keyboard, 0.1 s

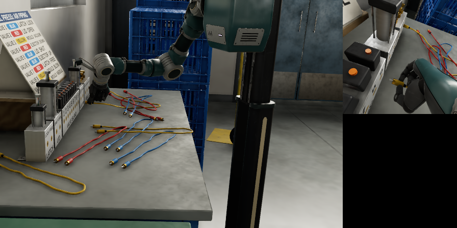R -325 452 1623, -33 94 -8, 6 10 99, 1, tips 17 35 106, 18 57 108, 7 46 62, -10 43 56, -22 42 51. Base. Camera 492, 1 28 96, 100 -5 0

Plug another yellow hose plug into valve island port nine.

> a3 f1 x1
